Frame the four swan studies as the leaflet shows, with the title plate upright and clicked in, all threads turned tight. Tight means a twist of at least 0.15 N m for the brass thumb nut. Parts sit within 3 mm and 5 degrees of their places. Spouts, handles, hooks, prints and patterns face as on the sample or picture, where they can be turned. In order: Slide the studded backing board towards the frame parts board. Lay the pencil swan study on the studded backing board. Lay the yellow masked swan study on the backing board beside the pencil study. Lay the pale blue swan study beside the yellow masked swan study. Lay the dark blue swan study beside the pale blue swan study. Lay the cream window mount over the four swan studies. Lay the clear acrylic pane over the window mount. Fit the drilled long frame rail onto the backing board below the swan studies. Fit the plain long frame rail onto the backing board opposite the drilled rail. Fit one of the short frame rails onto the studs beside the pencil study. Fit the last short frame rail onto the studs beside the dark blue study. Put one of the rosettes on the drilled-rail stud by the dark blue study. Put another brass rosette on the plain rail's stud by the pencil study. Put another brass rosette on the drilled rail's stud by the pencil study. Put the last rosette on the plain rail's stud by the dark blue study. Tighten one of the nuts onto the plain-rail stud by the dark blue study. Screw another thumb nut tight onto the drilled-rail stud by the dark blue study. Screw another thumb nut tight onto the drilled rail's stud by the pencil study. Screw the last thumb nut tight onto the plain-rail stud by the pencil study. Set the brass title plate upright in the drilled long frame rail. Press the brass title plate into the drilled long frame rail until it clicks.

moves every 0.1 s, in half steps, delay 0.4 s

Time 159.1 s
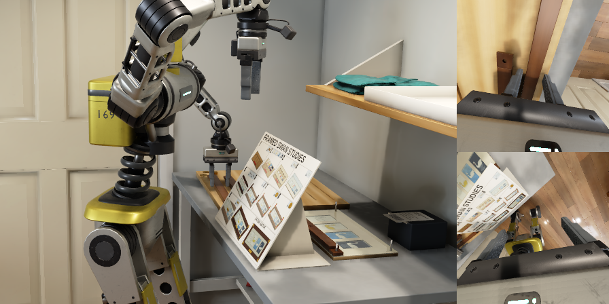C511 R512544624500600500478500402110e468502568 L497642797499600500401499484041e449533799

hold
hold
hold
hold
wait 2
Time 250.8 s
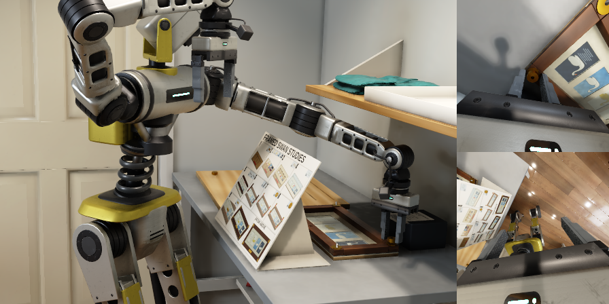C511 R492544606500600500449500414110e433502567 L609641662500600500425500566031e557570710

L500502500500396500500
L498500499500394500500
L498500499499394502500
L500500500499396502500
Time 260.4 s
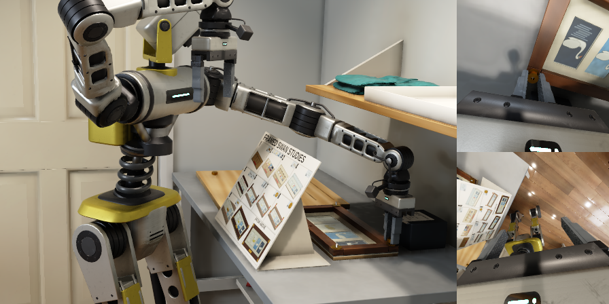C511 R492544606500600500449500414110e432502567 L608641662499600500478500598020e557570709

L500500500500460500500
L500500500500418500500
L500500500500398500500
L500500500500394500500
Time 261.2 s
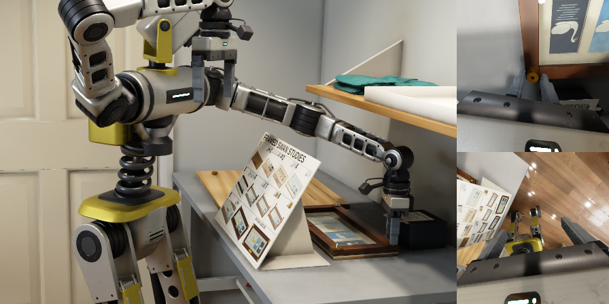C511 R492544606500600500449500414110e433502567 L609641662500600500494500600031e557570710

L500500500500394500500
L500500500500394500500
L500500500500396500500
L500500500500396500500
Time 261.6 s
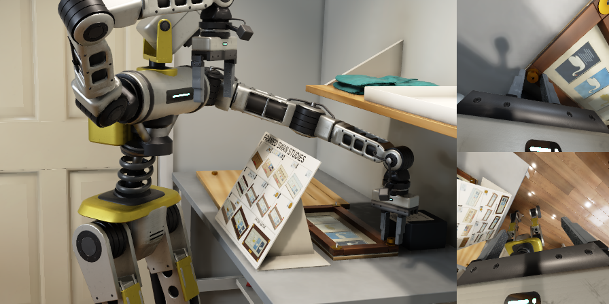C511 R492544606500600500449500414110e432502567 L608641662500600500425500567031e557570710

L500500500500394500500
L500500500500394500500
L500500500499396502500
L500500500499396502500
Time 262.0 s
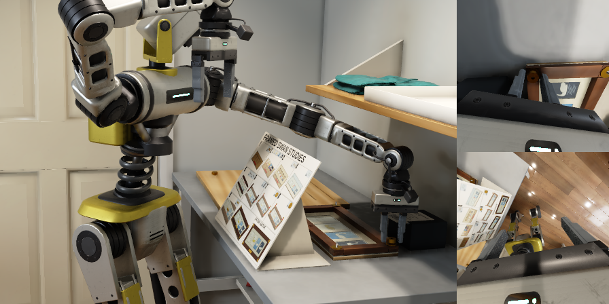C511 R492544606500600500449500414110e432502567 L608641662500600500400500494031e557571710

L500500500502394501500e495510496
L500500500502394501500
L500502500500396500500
L500500500500396500500
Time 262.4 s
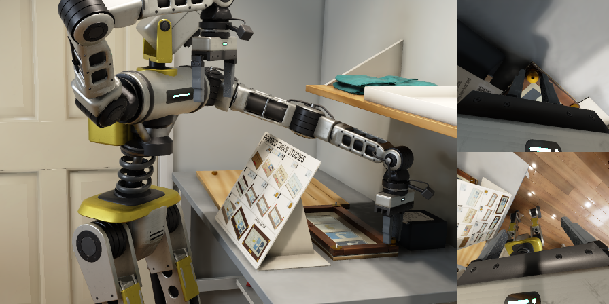C511 R492544606500600500449500414110e432502567 L608641662500600499433500425031e557571710

L500500500500394500500
L500500500500394500500
L500500500500396500500
L500500500500402500500
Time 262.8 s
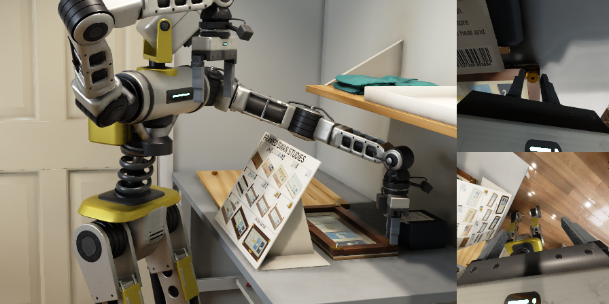C511 R492544606500600500449500414110e433502567 L608641662500600500506500400031e556573709

L500500500499438502500
hold
L500500500500496500500
hold
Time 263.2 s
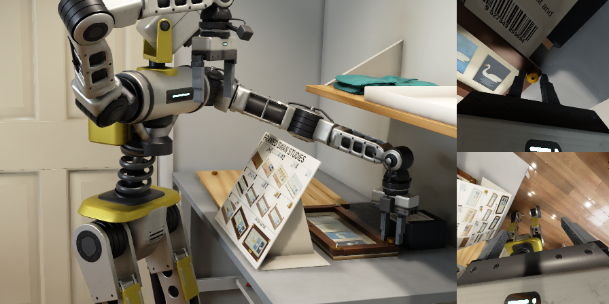C511 R492544606500600500449500414110e433502567 L609641662500600500575500433031e556574710

hold
L500500500500546500481
L500500500500588500500
L500500500500604500500
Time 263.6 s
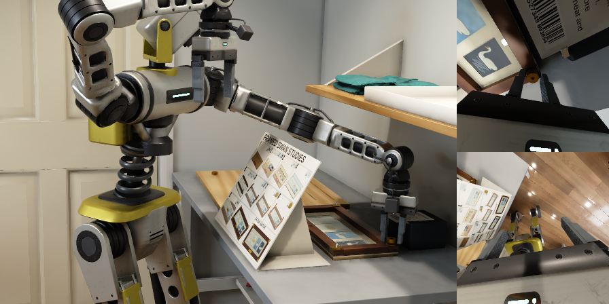C511 R492544606500600500449500414110e433502567 L608641662500600499590500457031e556574709

L500500500500604500500
L500500500501606498500
L500500500501606498500
L500498500500606500500
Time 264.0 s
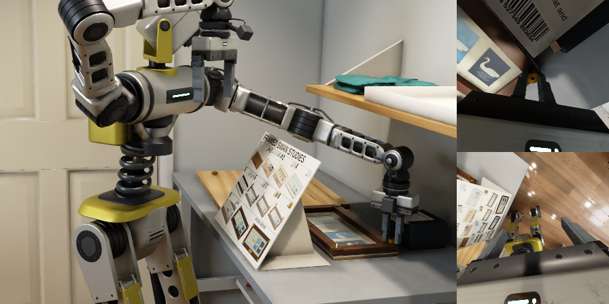C511 R492544606500600500449500414110e433502567 L608641662500600500572500431021e556573709

L500498500500604500500
L500498500500604500500
L500498500500606500500
L500500500500606500500
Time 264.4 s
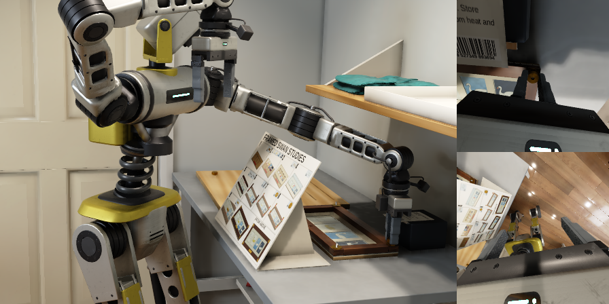C511 R492544606500600500449500414110e433502567 L608641662500600500502500400021e556573710

L500500500498606499500
L500498500498604499500
L500498500500604500500
L500498500500606500500
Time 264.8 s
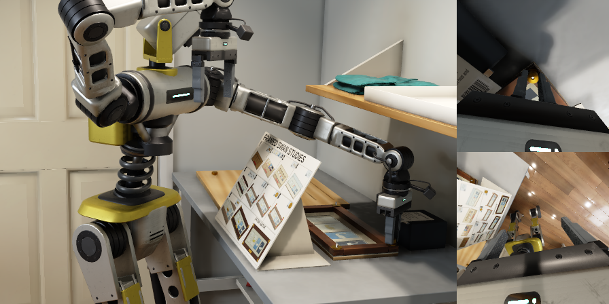C511 R492544606500600500449500414110e433502567 L608641662500600500431500428021e557572709

L500498500500606500500
L500500500501606498500
L500500500501606498500
L500498500500604500500
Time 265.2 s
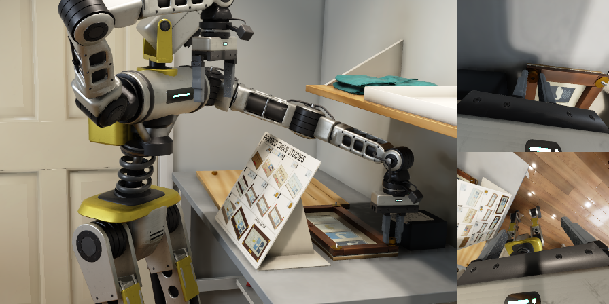C511 R492544606500600500449500414110e433502567 L608642662500600500400500498021e557571710

L500498500500604500500
L500498500500606500500
L500498500500606500500
L500500500500604500500
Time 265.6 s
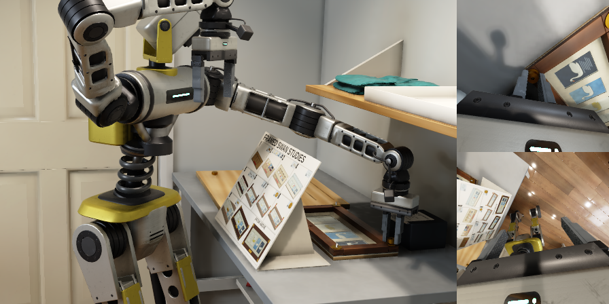C511 R492544606500600500449500414110e433502567 L608642662500600500428500570021e557571709

L500500500500598500500
L500498500500562500500
L500498500500516500510
L500498500500460500500
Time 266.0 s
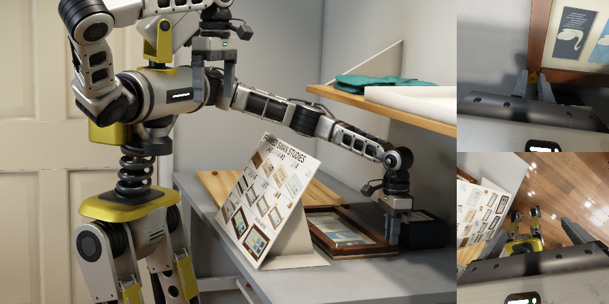C511 R492544606500600500449500414110e433502567 L608642662500600500498500600021e557570710

L500500500500418500500
L500502500500398500500
L500502500500394500500
L500500500499394502500
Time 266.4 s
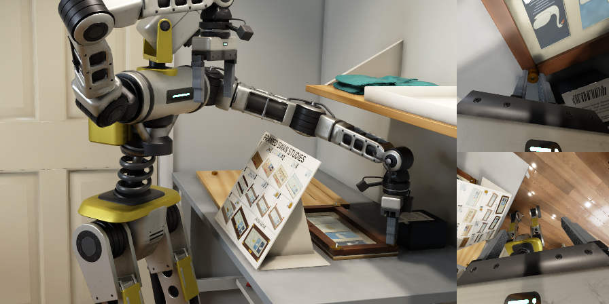C511 R492544606500600500449500414110e433502567 L608642662500600500542500591025e557570710

L500500500499396502500
L500500500500396500500
L500500500500394500500
L500500500500394500500
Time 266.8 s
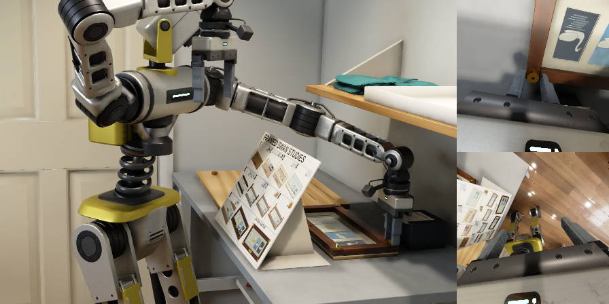C511 R492544606500600500449500414110e433502567 L609641662500600500475500597031e557570709

L500500500500396500500
L500500500500396500500
L500500500500394500500
L500500500500394500500
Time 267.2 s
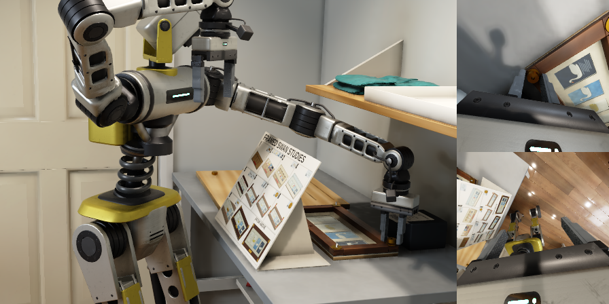C511 R492544606500600500449500414110e433502567 L608641662499600500414500551031e557570709

L500500500500396500500
L500500500500396500500
L500500500502394501500
L500500500501394503500e494510494
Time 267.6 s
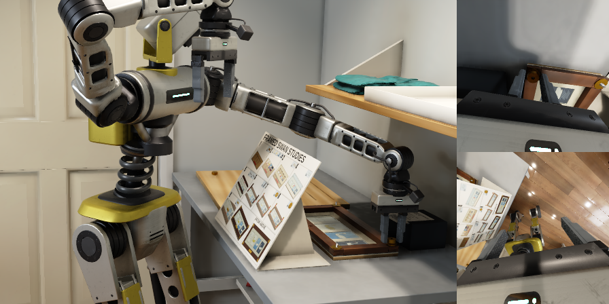C511 R492544606500600500449500414110e433502567 L608641662500600500403500475031e557571710

L498500499499396502500
L499502502500396500500
L501500503500394500500
L500500500500394500500
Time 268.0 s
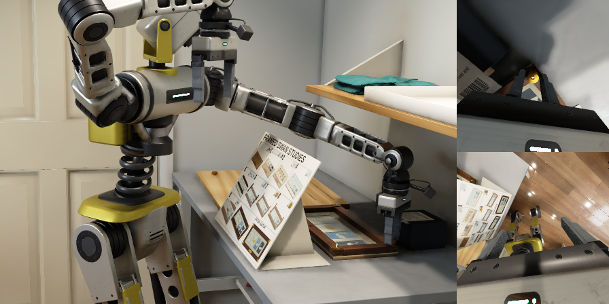C511 R492544606500600500449500414110e433502567 L609641662500600500449500414031e557571710

L500500500502394501500
L500500500502396501500
L500500500500402500500
L500500500500438500500
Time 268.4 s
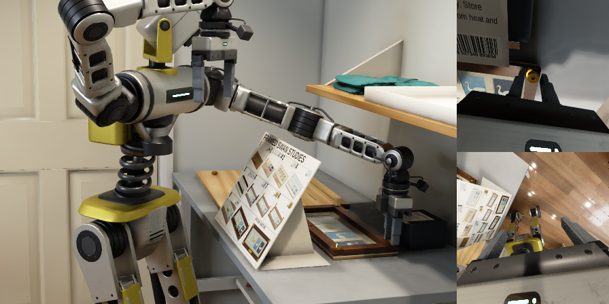C511 R492544606500600500449500414110e433502567 L608641662500600499525500403031e556573710

L500500500500478500500
hold
hold
L500500500500544500481
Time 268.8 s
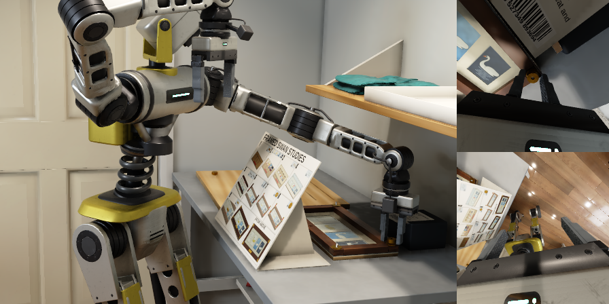C511 R492544606500600500449500414110e433502567 L608642662500600500585500448031e556574709

L500500500500588500500
L500500500500604500500
L500500500500604500500
L500500500500606500500
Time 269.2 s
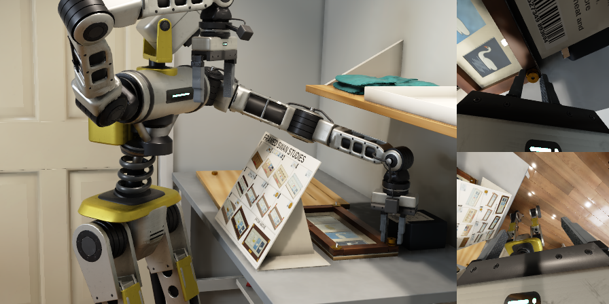C511 R492544606500600500449500414110e433502567 L608641662500600500590500456031e556574709

L500500500498606499500
L500500500498604499500
L500500500500604500500
L500500500500606500500
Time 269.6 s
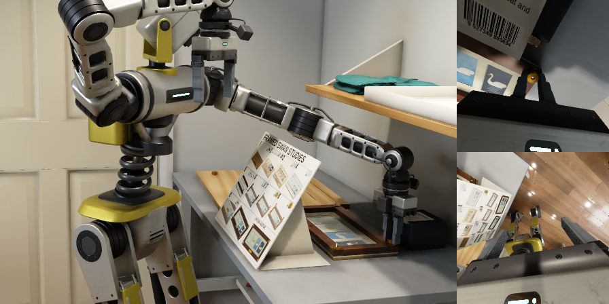C511 R492544606500600500449500414110e433502567 L608642662500600500540500408021e556573709

L500500500498606499500
L500500500498606499500
L500500500500606500500
L500500500500604500500
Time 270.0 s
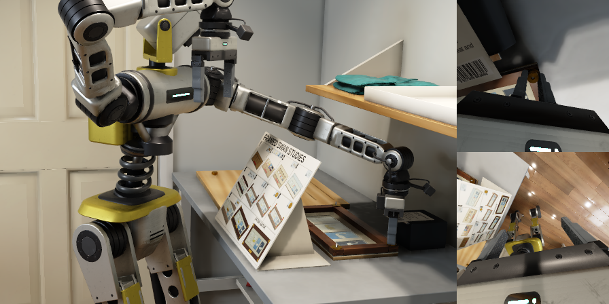C511 R492544606500600500449500414110e433502567 L608642662499600500464500407021e556572709

L500500500500604500500
L500500500500606500500
L500500500498606499500
L500500500498606499500
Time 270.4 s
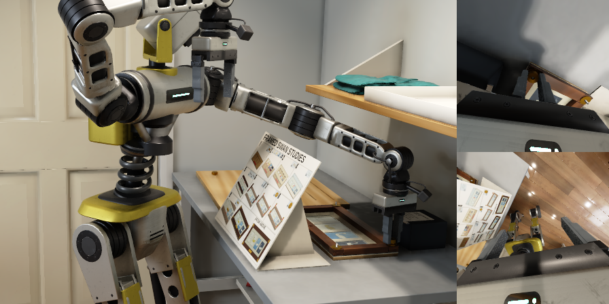C511 R492544606500600500449500414110e433502567 L608642662500600500408499460021e557572709

L500500500501604498500
L500500500501604498500
L500500500500606500500
L500500500500606500500
